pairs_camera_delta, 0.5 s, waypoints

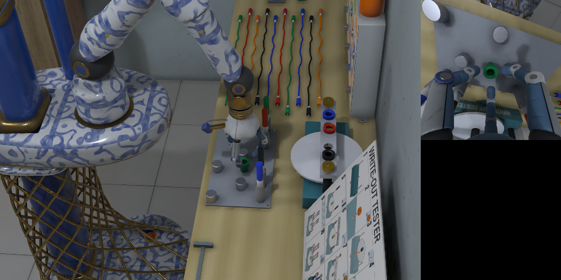R 88 39 1773, 8 73 68, 36 -66 66, 45, tips 0 -31 146, 27 15 147, -26 15 146. Base. Camera 1302, -7 -73 -68

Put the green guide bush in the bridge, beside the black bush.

position x=+2 y=+16 z=+14 rotation rx=-0.1 ry=+0.1 rz=+0.0 grip=-1 thumb thumb_x=+0 thumb_y=+0 thumb_z=+0 index index_x=+0 index_y=+0 index_z=+0 middle middle_x=+0 middle_y=+0 middle_z=+0
